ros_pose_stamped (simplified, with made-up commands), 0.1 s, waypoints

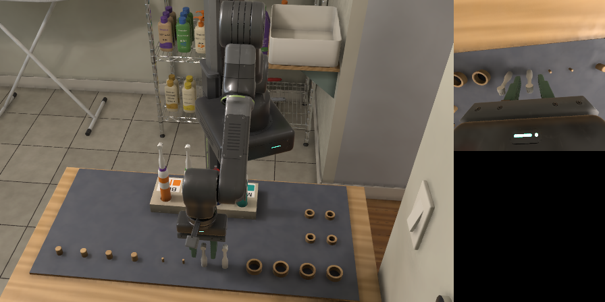R 550 -305 59, 0 0 -100, -43 -90 0, 36. Base. Camera 1273 -495 1026, -72 25 -65, 33 94 0
pose: {position: {x: 0.5501, y: -0.3046, z: 0.0587}, orientation: {x: 0.975, y: -0.220, z: -0.001, w: 0.001}}
gripper: {position: 0.0360}
base: {forward: 0.0000, left: 0.0000, turn_left: 0.000}

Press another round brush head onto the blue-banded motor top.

pose: {position: {x: 0.5497, y: -0.3046, z: 0.0291}, orientation: {x: 0.975, y: -0.221, z: 0.000, w: -0.001}}
base: {forward: 0.0001, left: -0.0002, turn_left: 0.000}
